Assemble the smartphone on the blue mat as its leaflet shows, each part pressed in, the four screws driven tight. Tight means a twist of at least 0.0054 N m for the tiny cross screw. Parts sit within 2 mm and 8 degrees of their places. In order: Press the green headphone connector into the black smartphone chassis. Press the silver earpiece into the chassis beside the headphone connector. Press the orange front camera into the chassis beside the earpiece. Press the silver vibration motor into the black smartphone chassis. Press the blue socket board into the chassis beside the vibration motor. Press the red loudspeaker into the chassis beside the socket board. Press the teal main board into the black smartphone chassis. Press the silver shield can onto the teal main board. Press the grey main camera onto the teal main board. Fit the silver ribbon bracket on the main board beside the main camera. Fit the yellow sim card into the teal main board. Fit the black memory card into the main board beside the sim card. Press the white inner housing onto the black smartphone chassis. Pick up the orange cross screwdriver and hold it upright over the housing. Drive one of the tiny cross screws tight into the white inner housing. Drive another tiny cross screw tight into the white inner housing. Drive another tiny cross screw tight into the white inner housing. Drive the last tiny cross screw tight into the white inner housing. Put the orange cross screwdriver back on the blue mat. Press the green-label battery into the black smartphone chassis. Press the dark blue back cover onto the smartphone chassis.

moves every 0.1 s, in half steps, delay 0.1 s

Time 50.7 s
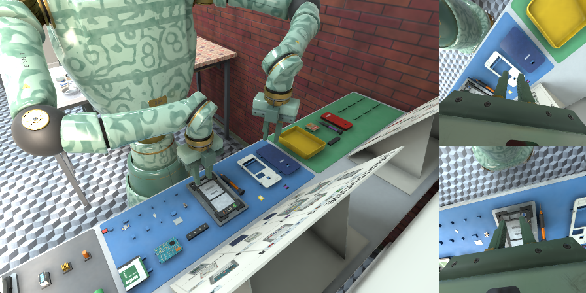C540 R481631370500600500581500559028e416567343 L531614392500600500592500460020e558542457

R418500441
R417500443
R417500443499502502500
R416500441
R418500441
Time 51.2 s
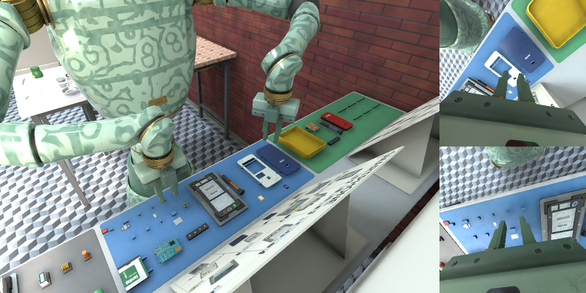C540 R459631355500600500582500558028e393564334 L531614392500600500592500460020e558542457

R420500442500502500500
R423500445
R432506454
R448512465
R471516479
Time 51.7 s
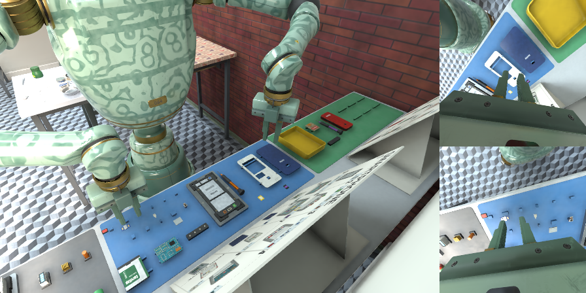C540 R439632340501600500582500557028e370559333 L530614392500600500592500460020e558542457

R488518492
R498514499
hold
R500502500
hold
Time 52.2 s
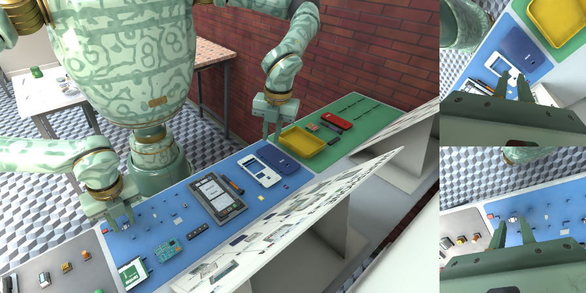C540 R436635338500600500582500557028e367560334 L531614392500600500592500460020e558542457

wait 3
R499500502
R499506502500502500500
R499508502
R500508500
R500506500
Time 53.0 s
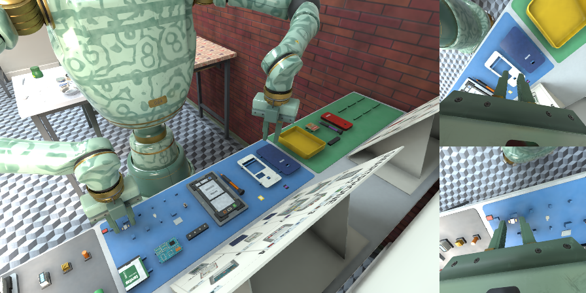C540 R437637339500600500583500556028e367560334 L531614392500600500592500460020e558542457

R500506500
R500504500
R498504499
R498504501
R500500500
hold
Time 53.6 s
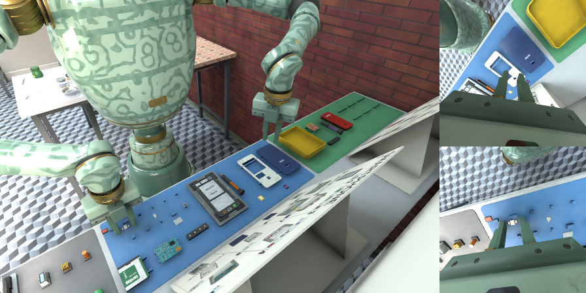C540 R437638338500600500583500556028e367561334 L531614392500600500592500460020e558542457

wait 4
R499500502500500500493
hold
R498500499
hold
hold
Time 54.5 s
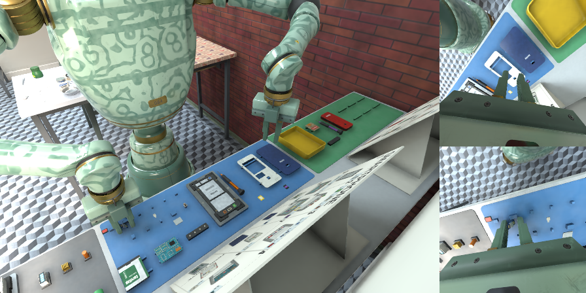C540 R437638339500600500583500556021e367561334 L531614392500600500592500460020e558542457

hold
R500500500500500500507
hold
hold
hold
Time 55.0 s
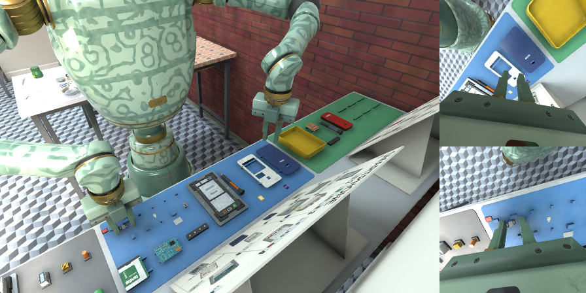C540 R436638338500600500583499556028e367561334 L530614392500600500592500460020e558542457

hold
hold
R499498502
R499494502
R500490500
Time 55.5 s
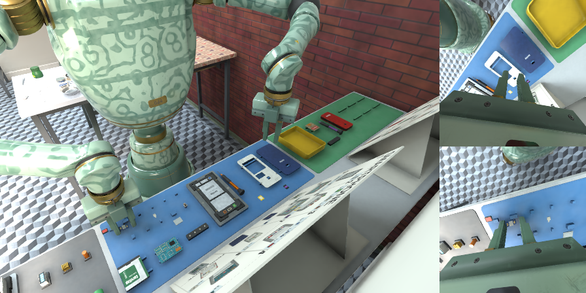C540 R437638339500600500583500556028e367561334 L531614392500600500592500460020e558542457

R500486500
R500484500
R499488502
R499494502
hold
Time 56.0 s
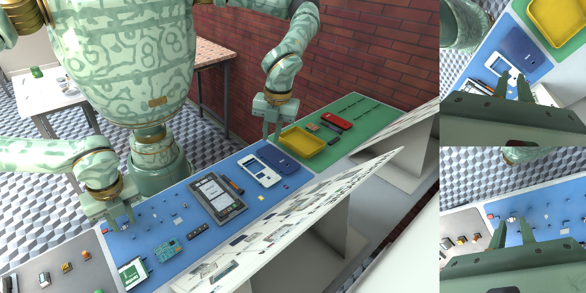C540 R437635339500600500583500556028e367560334 L531614392500600500592500460020e558542457

R500498500
hold
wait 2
R498486499
R499476498
R499490496
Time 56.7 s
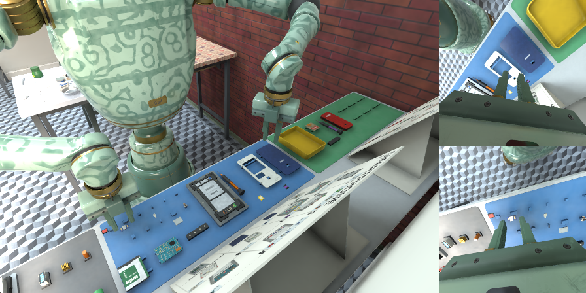C540 R436633338500600500583500556028e366559333 L531614392500600500592500460020e558542457

R498512493
R499518496
R501514498
hold
R499502502
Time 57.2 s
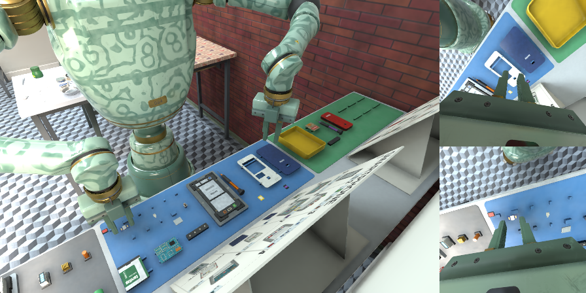C540 R436635337500600500583500556028e367559334 L531614392500600500592500460020e558542457

hold
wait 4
R500502500
R499506502
R499508502
R499508502499498502500
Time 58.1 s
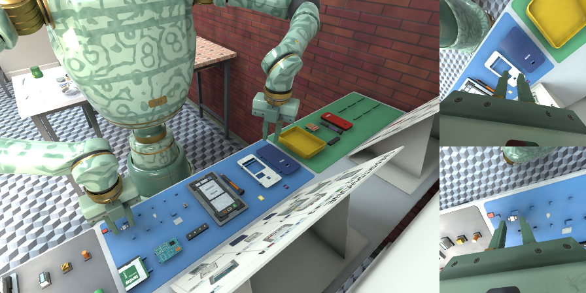C540 R436636337500600500583500556028e367560334 L531614392500600500592500460020e558542457

R499508502
R500506500500500500500
R498504499
R498504499
R499504502
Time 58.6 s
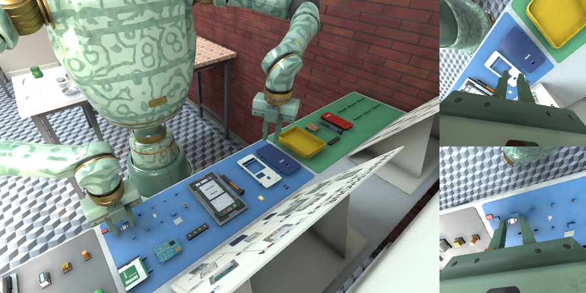C540 R436638337500600500582500557028e367561334 L531614392500600500592500460020e558542457

R500500500
hold
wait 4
R499500502500500500493
hold
hold
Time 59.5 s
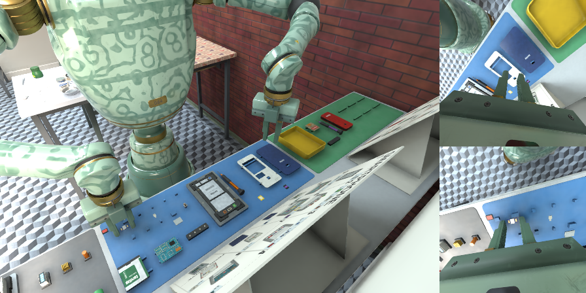C540 R436638337500600500582500557023e367561334 L531614392500600500592500460020e558542457

hold
hold
hold
R501478502
R506460506
R528464519
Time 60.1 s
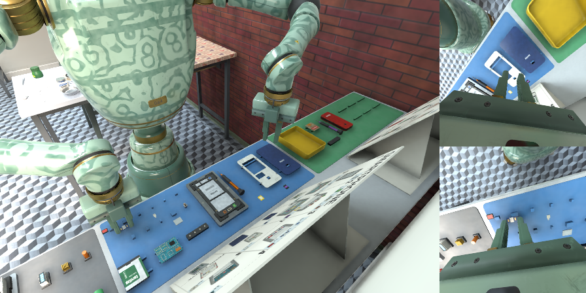C540 R437635338500600500582500557021e367560334 L531614392500600500592500460020e558542457

R551480539
R568492550
R577498557500498500500
R580498560
R578498559
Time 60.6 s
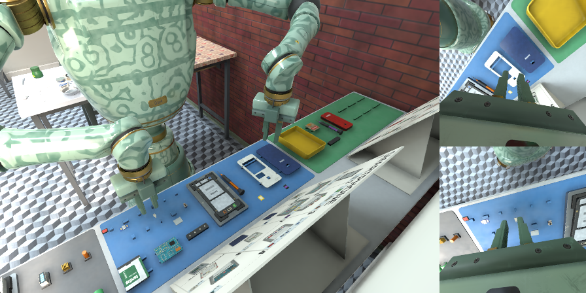C540 R453632349500600500582500558021e381562333 L531614392500600500592500460020e558542457

R578500559500498500500
R578500559
R576498559
R573498556
R564498549499498498500
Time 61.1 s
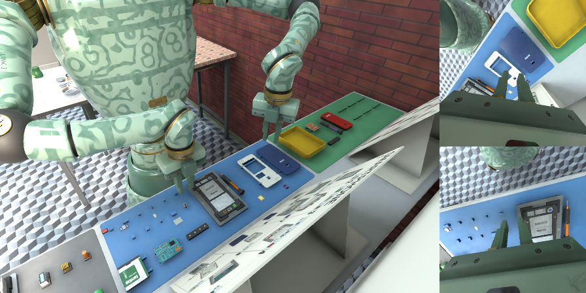C540 R474632365499600500581501558021e405566337 L531614392500600500592500460020e558542457

R553500539
R534504525
R517510514
R505508506
R501504502
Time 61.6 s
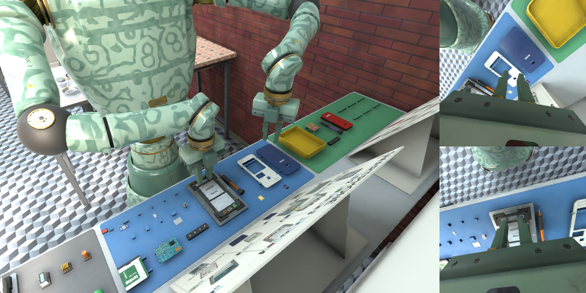C540 R484633373500600499581501559021e418568344 L531614392500600500592500460020e558542457

hold
hold
hold
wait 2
R485490489500500500507
R467484477
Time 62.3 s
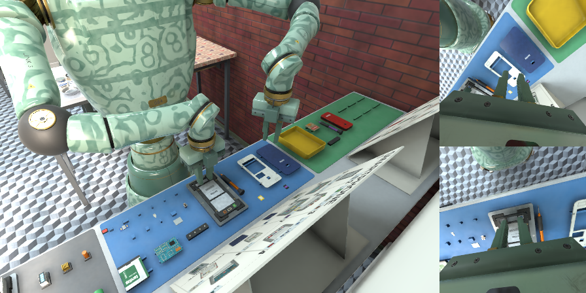C540 R484633373500600500581500559021e418568344 L531614392500600500592500460020e558542457

R445488460
R427494446
R417498437502502501500
R411500435
R411500435
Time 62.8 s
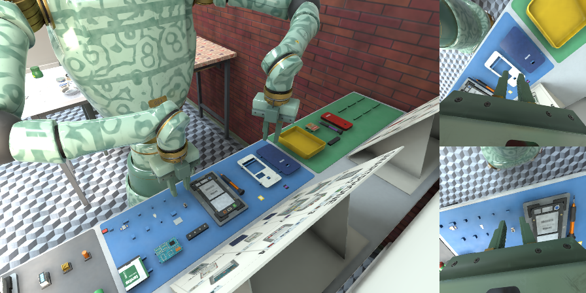C540 R466631359500600500581500558028e401565336 L531614392500600500592500460020e558542457

R411500435
R411500435
R414500438499502502500
R427504446
R440510457
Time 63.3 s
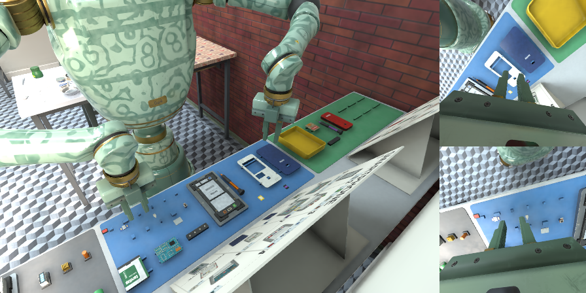C540 R443631342500600500582500558028e375560332 L530614392500600500592500460020e558542457

R464516474
R485520489
R496516499
R499508502
hold
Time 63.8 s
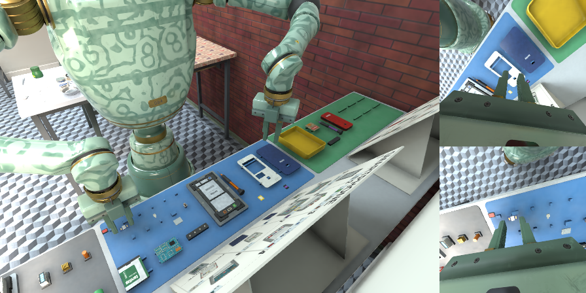C540 R436635338500600500582500558028e367559333 L531614392500600500592500460020e558542457

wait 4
R500502500
R500506500
R500508500
R500508500
R499506502
